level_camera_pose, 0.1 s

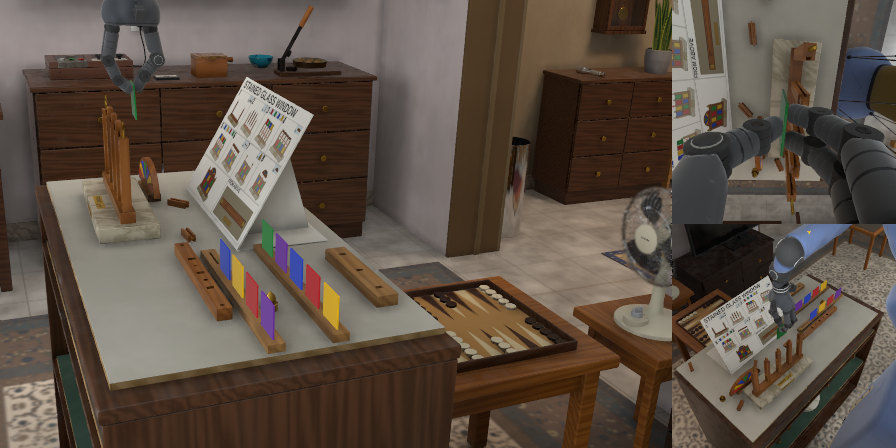R -395 301 1637, -2 100 -2, -93 -3 -37, 0, tips 0 -11 177, 15 11 178, -15 9 178. Base. Camera 610, 1 34 94, 100 -4 0
R401575659498600498407497463000t500500500i500500500m500500500 B500500500

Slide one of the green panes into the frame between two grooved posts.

R394570668497600499407497463000t500508497i500494498m500494498
